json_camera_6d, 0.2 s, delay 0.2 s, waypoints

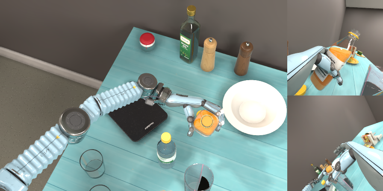R 110 301 925, -38 -64 67, 91 -37 16, 108, tips 16 23 126, 25 155 127, 7 155 127, -11 156 122, -28 156 103. L 203 112 1340, 24 97 10, -96 22 16, 75, tips 15 -39 128, 24 -130 127, 6 -131 127, -11 -138 122, -28 -137 107. Camera 1363, -6 -50 -86
{"right": {"position": [0.110, 0.301, 0.925], "rotation": [-0.149, -0.673, -0.724, 0.914, -0.373, 0.159], "gripper": 0.108, "thumb": [0.016, 0.023, 0.126], "index": [0.025, 0.155, 0.127], "middle": [0.007, 0.155, 0.127], "ring": [-0.011, 0.156, 0.122], "little": [-0.028, 0.156, 0.103]}, "left": {"position": [0.203, 0.112, 1.340], "rotation": [-0.136, 0.136, -0.981, -0.961, 0.223, 0.164], "gripper": 0.075, "thumb": [0.015, -0.039, 0.128], "index": [0.024, -0.130, 0.127], "middle": [0.006, -0.131, 0.127], "ring": [-0.011, -0.138, 0.122], "little": [-0.028, -0.137, 0.107]}}

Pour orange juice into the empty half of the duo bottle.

{"right": {"position": [0.109, 0.301, 0.924], "rotation": [-0.150, -0.673, -0.724, 0.914, -0.374, 0.158], "gripper": 0.108, "thumb": [0.016, 0.023, 0.126], "index": [0.025, 0.155, 0.127], "middle": [0.007, 0.155, 0.127], "ring": [-0.011, 0.156, 0.122], "little": [-0.028, 0.156, 0.103]}, "left": {"position": [0.201, 0.111, 1.322], "rotation": [-0.211, 0.353, -0.912, -0.958, 0.113, 0.265], "gripper": 0.061, "thumb": [0.016, -0.046, 0.128], "index": [0.024, -0.122, 0.128], "middle": [0.006, -0.127, 0.127], "ring": [-0.011, -0.136, 0.123], "little": [-0.028, -0.136, 0.107]}}
